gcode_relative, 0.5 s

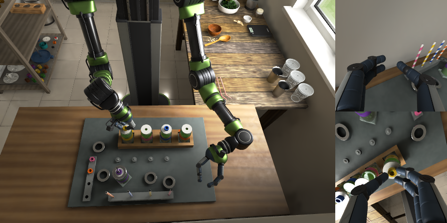R 511 -50 1030, 0 0 -100, -43 -90 0, 14, tips 0 -14 146, 12 20 147, -12 14 147. L 752 282 1022, 85 -49 -21, -50 -87 0, 24, tips 0 21 146, 12 -20 147, -12 -20 147. Base. Camera 890 77 1808, -50 7 -86, 4 100 6

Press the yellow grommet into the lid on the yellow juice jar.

T1 G91 G1 X0.0 Y0.0 Z-0.9 A0.0 B0.0 C0.0 S5.9
T1 M100 (thumb) 0.0 2.1 -0.2
T1 M100 (index) 0.0 -6.8 0.2
T1 M100 (middle) 0.0 0.6 -0.3
T2 G91 G1 X0.0 Y0.0 Z0.0 A0.0 B0.0 C0.0 S23.8
